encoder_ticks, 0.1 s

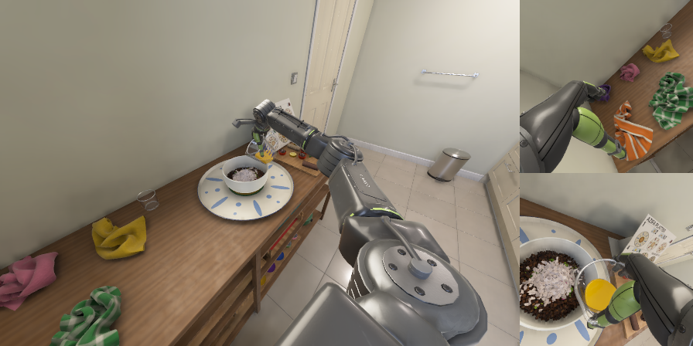R joints 82 53 -67 60 54 -72 30, 628 -503 223, -5 -9 -99, 90 -43 -1, 96, tips 15 -8 124, 21 117 118, 4 107 125, -13 104 122, -28 101 104. L joints 49 113 -5 108 114 -90 15, 293 438 468, 0 0 -100, -100 0 0, 96, tips 15 12 123, 21 -106 124, 4 -106 125, -13 -107 122, -28 -104 102. Torso joints 460. Base. Head -40 37. Camera 89 -57 613, 61 -51 -61, -64 -77 0
2978,2646,1287,2729,2665,1225,2386,96,15,-8,124,21,117,118,4,107,125,-13,104,122,-28,101,104,2603,3338,1990,3281,3346,1028,2217,96,15,12,123,21,-106,124,4,-106,125,-13,-107,122,-28,-104,102,460,0,0,2048,1593,2471

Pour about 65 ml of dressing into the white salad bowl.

2988,2620,1258,2700,2607,1218,2369,90,15,32,126,19,91,126,6,83,125,-12,101,123,-28,101,104,2607,3338,1987,3281,3346,1027,2216,96,15,12,123,21,-106,124,4,-106,125,-13,-107,122,-28,-104,102,460,0,0,2048,1594,2471
